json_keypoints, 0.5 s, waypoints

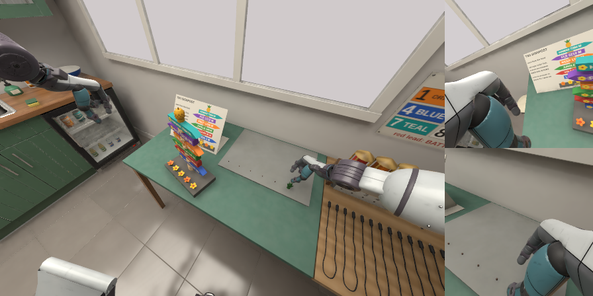R 614 -235 141, 1 38 -93, 100 -5 -1, 23, tips 21 27 154, 22 88 155, 8 54 93. L 510 568 438, 0 0 -100, -98 -18 0, 26, tips 22 -26 153, 22 -90 155, 9 -55 93. Base. Head 12 46. Camera 133 17 751, 68 15 -71, 22 -98 0
{"right": {"points": [612.9, -280.0, 252.0, 592.3, -233.7, 141.0, 635.7, -236.0, 140.5], "thumb": [21.3, 27.4, 153.6], "index": [22.0, 88.4, 155.2], "middle": [8.4, 54.2, 92.9]}, "left": {"points": [510.1, 568.4, 558.4, 487.4, 564.0, 438.5, 532.6, 572.2, 438.4], "thumb": [21.5, -26.2, 152.9], "index": [22.2, -90.4, 154.9], "middle": [8.6, -54.5, 92.6]}, "base": [0.0, 0.0, 0.000], "head": [0.218, 0.795]}

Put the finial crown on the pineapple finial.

{"right": {"points": [612.1, -348.6, 178.5, 591.7, -296.0, 70.4, 635.0, -298.1, 69.9], "thumb": [21.2, 27.5, 153.7], "index": [21.8, 88.3, 155.1], "middle": [8.3, 54.6, 93.5]}, "left": {"points": [510.5, 568.6, 558.1, 487.8, 564.2, 438.1, 532.7, 572.4, 438.0], "thumb": [22.0, -26.1, 153.0], "index": [22.3, -90.5, 154.5], "middle": [8.6, -54.7, 92.7]}, "base": [-0.1, 0.0, 0.000], "head": [0.217, 0.795]}
